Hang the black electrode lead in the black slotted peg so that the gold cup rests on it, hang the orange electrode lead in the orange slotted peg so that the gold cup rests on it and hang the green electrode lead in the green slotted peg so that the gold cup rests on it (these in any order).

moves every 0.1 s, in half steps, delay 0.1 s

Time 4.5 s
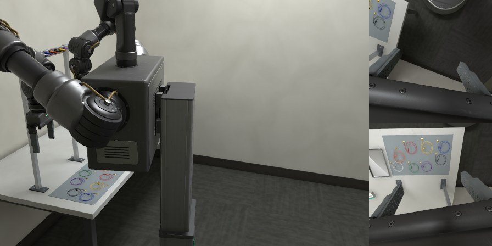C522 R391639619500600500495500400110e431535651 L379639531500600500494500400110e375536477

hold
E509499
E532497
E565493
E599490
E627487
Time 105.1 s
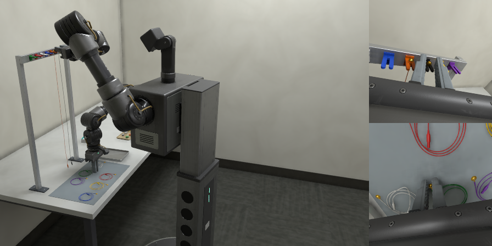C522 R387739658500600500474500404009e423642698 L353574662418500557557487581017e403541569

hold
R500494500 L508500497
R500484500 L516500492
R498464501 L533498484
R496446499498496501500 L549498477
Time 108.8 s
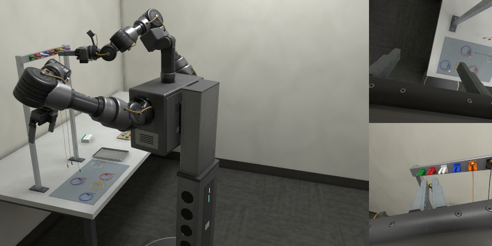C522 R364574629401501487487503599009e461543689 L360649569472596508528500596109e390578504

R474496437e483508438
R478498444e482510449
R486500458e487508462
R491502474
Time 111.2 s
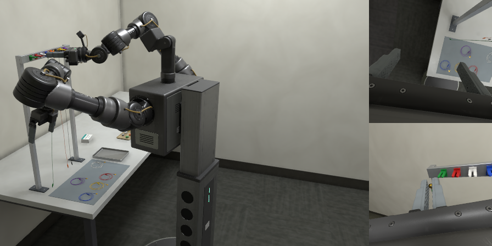C522 R358573615401500486486501599009e456546674 L360649569472596508528500596109e390578504

hold
hold
hold
hold
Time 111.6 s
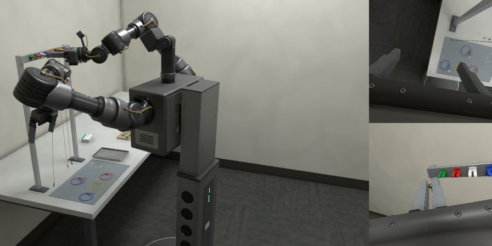C522 R358573615401500486486501599009e456546674 L360649569472596508528500596109e390578504

hold
hold
hold
hold
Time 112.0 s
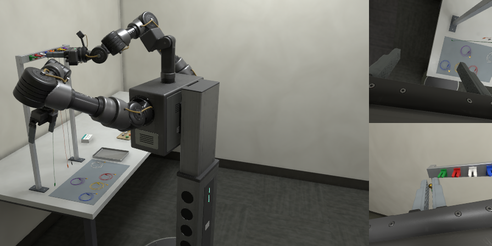C522 R358573615401500486486501599009e456546674 L360649569472596508528500596109e390578504

hold
hold
hold
hold
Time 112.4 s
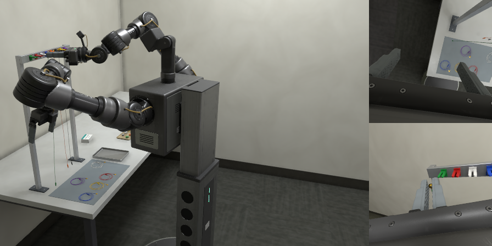C522 R358573615401500486486501599009e456546674 L360649569472596508528500596109e390578504

hold
hold
hold
hold
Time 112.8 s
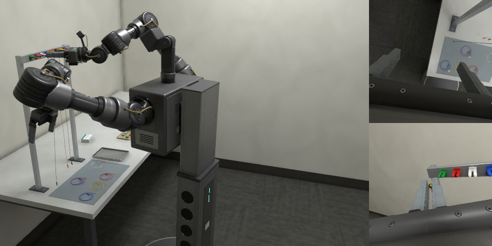C522 R358573615401500486486501599009e456546674 L360649569472596508528500596109e390578504

hold
hold
hold
hold
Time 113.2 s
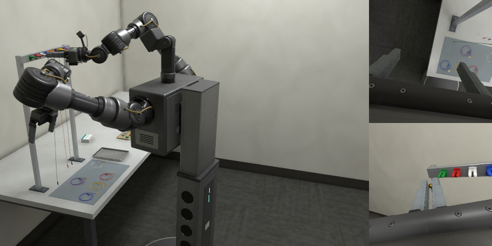C522 R358573615401500486486501599009e456546674 L360649569472596508528500596109e390578504

hold
hold
R494498502
R489498504
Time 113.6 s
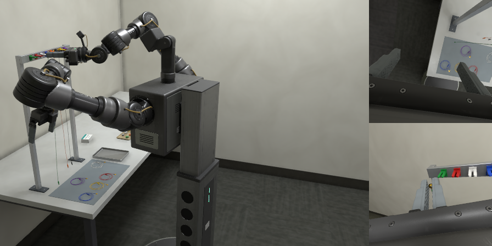C522 R357573615401500486486501599009e456546674 L360649569472596508528500596109e390578504

R477498508
R465498510501498502500
R458498512
R458500512501498502500
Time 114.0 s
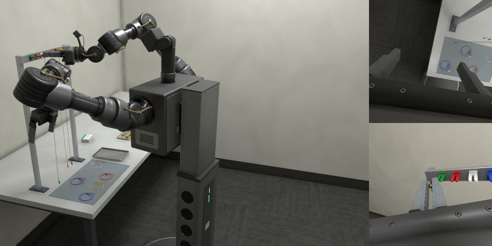C522 R352573616401500486486500599009e454547675 L360649569472596508528500596109e390578504

R465500510500498500500
R475500508
R481500507500498500500
R483500506
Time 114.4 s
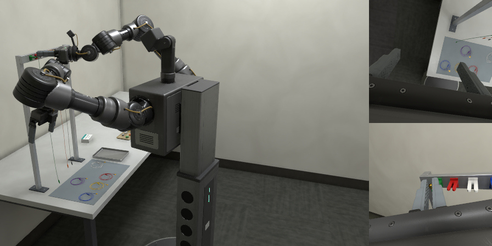C522 R346573618401500485485500599009e450550677 L360649569472596508528500596109e390578504

R483500506
R483500506e496504495
R486504503
R491504503
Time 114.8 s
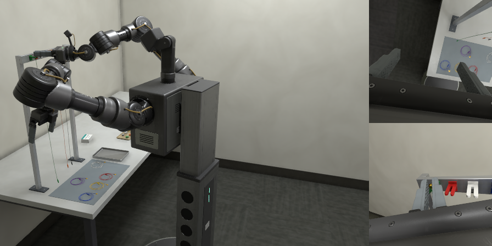C522 R342573619401500484484500599009e449552677 L360649569472596508528500596109e390578504

hold
R499500503
hold
hold
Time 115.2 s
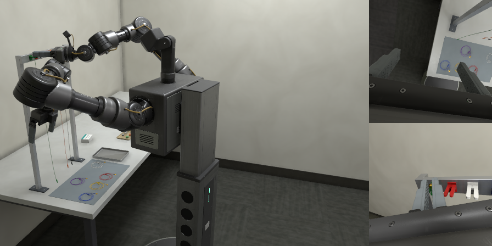C522 R341574620401500484484500599009e448552677 L360649569472596508528500596109e390578504

R502500499500500500510
hold
hold
hold
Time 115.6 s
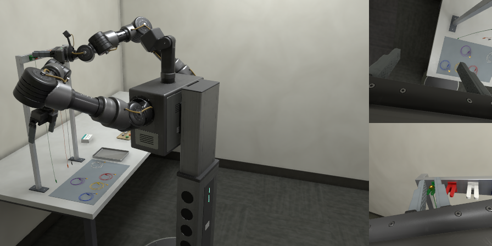C522 R341574620401500484484500599019e448552677 L360649569472596508528500596109e390578504

hold
hold
hold
hold
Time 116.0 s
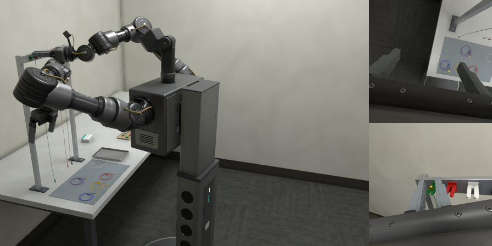C522 R341574619401500484484500599019e448552677 L360649569472596508528500596109e390578504

hold
hold
hold
hold
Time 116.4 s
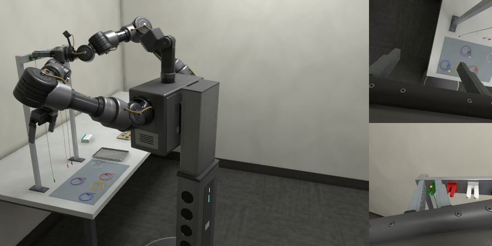C522 R341574619401500484484500599019e448552677 L360649569472596508528500596109e390578504

hold
hold
hold
hold
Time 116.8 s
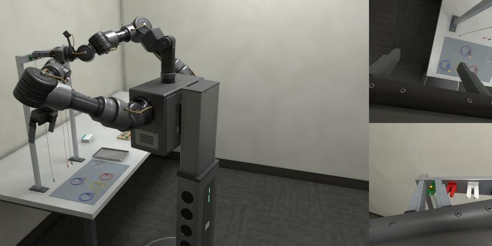C522 R341574619401500484484500599019e448552677 L360649569472596508528500596109e390578504

hold
hold
hold
hold
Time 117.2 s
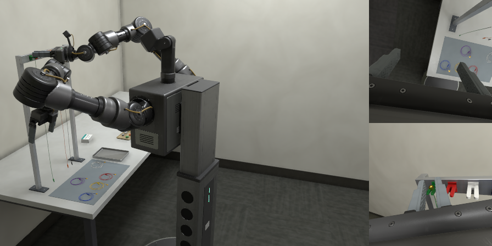C522 R341574619401500484484500599019e448552677 L360649569472596508528500596109e390578504

hold
hold
hold
hold
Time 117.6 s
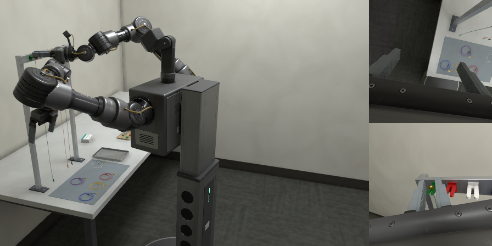C522 R341574619401500484484500599019e448552677 L360649569472596508528500596109e390578504

R505500502
R514498504
R527496510
R539494514500500500540
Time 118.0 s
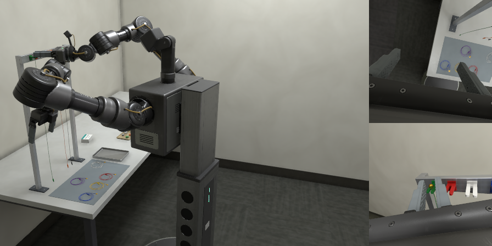C522 R344573620401500484484500599019e450551678 L360649569472596508528500596109e390578504

R552494522500500500540
R560494526500500500540
R564494533500500500540
R563494535500500500540e543470532
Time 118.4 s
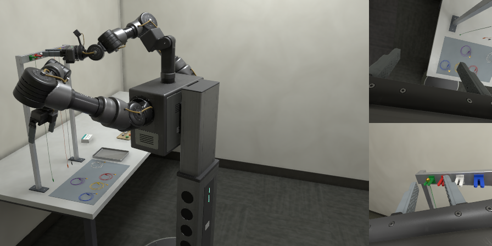C522 R353573624401500484484500599056e454548683 L360649569472596508528500596109e390578504

R556494534500500500540
R546496529500500500533
R530498519
R517500511
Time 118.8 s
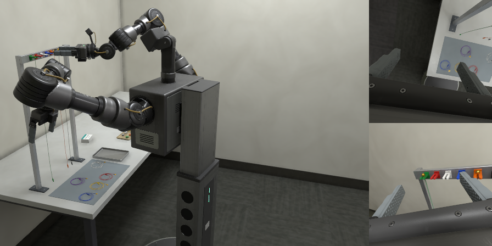C522 R364572630401499484484500599110e462543689 L360649569472596508528500596109e390578504

R506500506
hold
hold
R502500499
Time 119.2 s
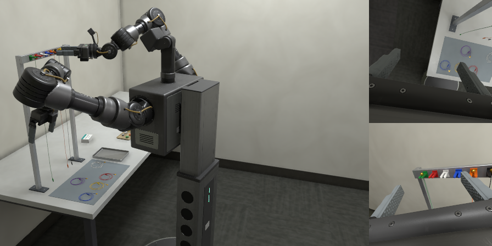C522 R365572631401500484484500599110e463542691 L360649569472596508528500596109e390578504

hold
hold
hold
hold
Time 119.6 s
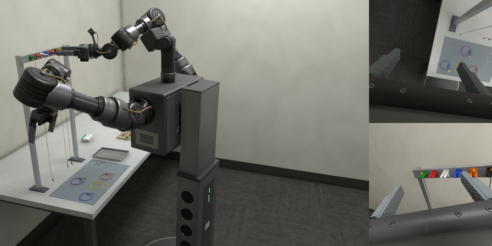C522 R365572631401500484484500599110e463542691 L360649569472596508528500596109e390578504

hold
hold
hold
hold
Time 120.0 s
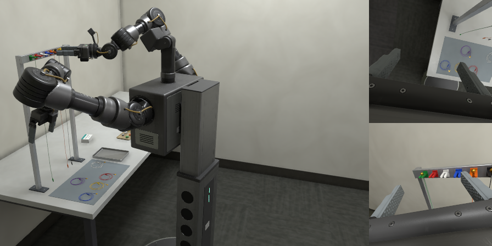C522 R365572631401500484484500599110e463542691 L360649569472596508528500596109e390578504

done
